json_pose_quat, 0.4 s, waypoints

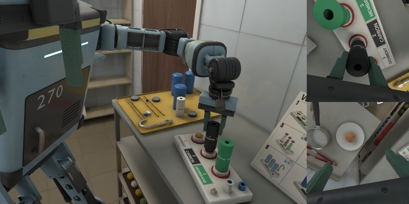R 320 -291 431, 0 0 -100, 0 100 0, 110. L 522 185 137, 0 1 -100, -99 17 0, 39. Base. Camera 500 -466 536, -25 86 -44, 95 30 4
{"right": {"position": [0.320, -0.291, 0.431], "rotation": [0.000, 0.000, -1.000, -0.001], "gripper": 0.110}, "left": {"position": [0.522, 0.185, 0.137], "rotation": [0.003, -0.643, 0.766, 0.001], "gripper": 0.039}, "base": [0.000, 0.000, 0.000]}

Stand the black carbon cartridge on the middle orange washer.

{"right": {"position": [0.320, -0.290, 0.431], "rotation": [0.000, 0.000, -1.000, 0.000]}, "left": {"position": [0.522, 0.185, 0.126], "rotation": [0.003, -0.643, 0.766, -0.001], "gripper": 0.029}}
